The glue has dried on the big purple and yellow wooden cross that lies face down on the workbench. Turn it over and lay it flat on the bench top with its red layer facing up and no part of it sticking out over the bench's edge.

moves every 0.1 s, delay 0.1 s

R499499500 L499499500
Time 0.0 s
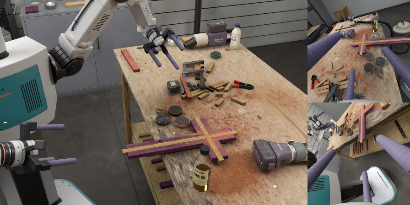C534 R430667431565545561568501426116e295632364 L519658555546534418412505453116e468571538

R500501502498498499500
R502504505495496498500
R505508507492494496500
R508512509490491495500
R509516511488489494500
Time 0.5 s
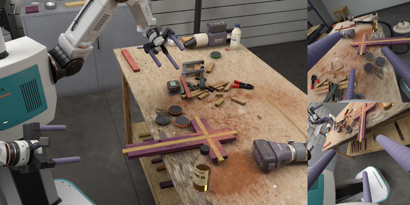C534 R433670433562549561574490434116e301630362 L519658555546534418412505453116e468571537

R510517511487489493500
R509518511487490492500
R509519511487490491500
R510520511488490490500
R511521511488491490500
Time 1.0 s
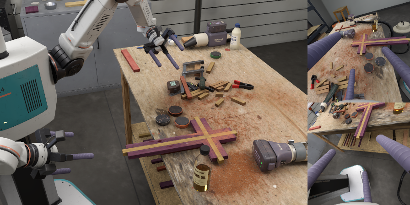C534 R439681439557555561582463456116e315629360 L519658555546534418412505452116e468571537

R511523512488491490500
R511523513489491489500
R512523513490491487500
R512523512491492486500
R513522512491492486500
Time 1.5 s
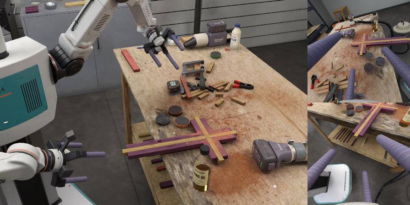C534 R446693445559555560578441478116e326631358 L520658555546534418412505452116e468571537

R513522513492493485500e528506502
R512519513494494486500e525505502
R510515510496495489500e521505502
R509512508497496490500e517509501
R508512509498496489500e512522499
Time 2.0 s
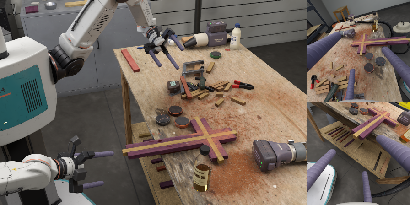C534 R453704452564547561563422495116e339634359 L520658555546534418412505452116e468571537

R509512511498496488500e506537499 Le501501499
R511511512498496487500
R513512514499496484500
R515511516499496482500e511542506
R516509516500496482500e514536508
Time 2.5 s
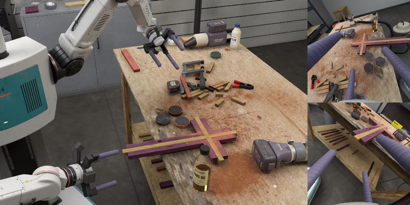C534 R460711459568532566541409502116e344652359 L519658555546534418412505453116e468571537

R515507515502495483500e517528509
R515504515503495483500e520523510
R514502514502496484500e520521511
R511499512502497486500e516518510
R508498510502498489500e514514509
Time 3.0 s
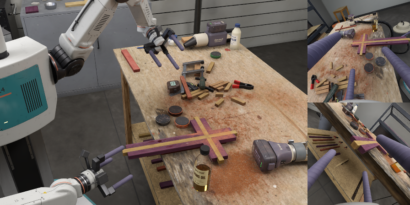C534 R469714467569509572510401502116e354667364 L520658555546534418412505453116e468571537

R505498507502499493500
R503498504502499495500
R501499501
hold
hold
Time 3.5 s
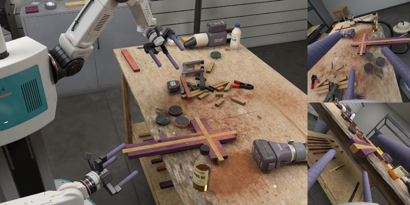C534 R472713469568500574500400500116e359672367 L519658555546534418412505453116e468571537

hold
hold
R498498500
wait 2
R507499507
R515499514500500500473
R523499520
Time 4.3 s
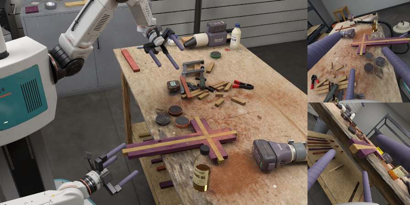C534 R474713471568500574500400500116e362673369 L519658555546534418412505453116e468571537

R527499522
R525499521
R520498518
R514499513
R509499508500500500460
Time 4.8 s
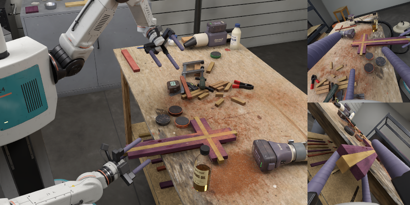C534 R486713481567500574500400500089e373677376 L520658555546534418412505452116e468571537

R504498505500500500460
R501499502499500500460
R499499501500500500460
R499499500500500500467
hold
